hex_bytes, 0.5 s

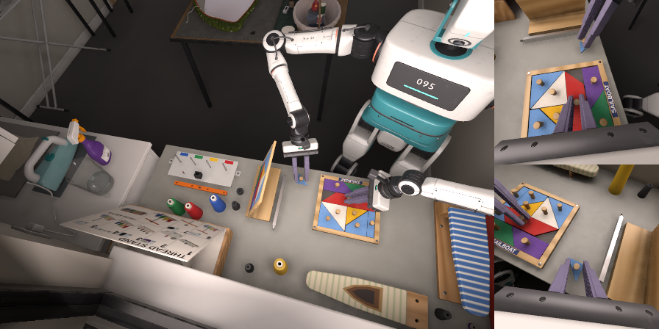R 82 984 438, 2 85 -52, -100 0 -4, 30. L 252 980 339, -50 86 14, 27 0 96, 14. Base. Camera 1013, -13 88 46, 99 14 0

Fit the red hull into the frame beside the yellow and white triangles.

7F880380C7F27FF819F14800800800800800800C3A800800800
